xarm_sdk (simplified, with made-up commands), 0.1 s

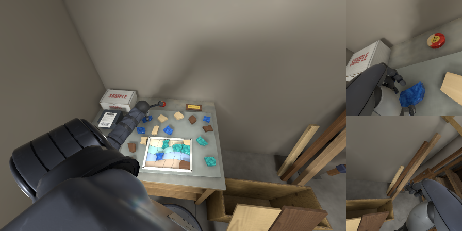R 487 -363 438, 0 0 -100, 100 0 0, 96, tips 15 -12 123, 21 106 124, 4 106 125, -13 107 122, -28 104 102. L 430 553 48, 0 -1 -100, -49 -87 1, 29, tips 15 -16 124, 15 -77 125, 6 -43 74, -10 -40 66, -21 -39 60. Head 40 50. Camera 109 50 736, 49 41 -77, 64 -77 0
right.set_servo_cartesian([487.4, -362.9, 437.9, -180.0, 0.0, 90.0])
right.set_gripper_position(850)
right.move_thumb(14.9, -12.0, 123.1)
right.move_index(21.1, 105.6, 124.2)
right.move_middle(3.9, 106.3, 125.3)
right.move_ring(-12.5, 106.7, 121.6)
right.move_little(-28.2, 104.3, 102.2)
left.set_servo_cartesian([429.7, 552.6, 47.7, 179.7, -0.1, -29.0])
left.set_gripper_position(256)
left.move_thumb(15.0, -16.4, 124.1)
left.move_index(14.8, -77.2, 125.5)
left.move_middle(6.2, -43.5, 74.3)
left.move_ring(-9.7, -39.9, 65.9)
left.move_little(-20.9, -38.8, 59.9)
head.move(40.0, 50.0)

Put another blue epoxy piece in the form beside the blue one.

right.set_servo_cartesian([487.3, -363.1, 437.9, -180.0, 0.0, 90.0])
left.set_servo_cartesian([429.3, 552.2, 35.2, 179.8, -0.1, -29.0])
left.set_gripper_position(204)
left.move_thumb(15.0, -20.9, 124.1)
left.move_index(14.8, -72.7, 125.5)
left.move_middle(6.2, -43.5, 74.4)
left.move_ring(-9.8, -40.3, 65.2)
left.move_little(-20.6, -38.7, 59.9)
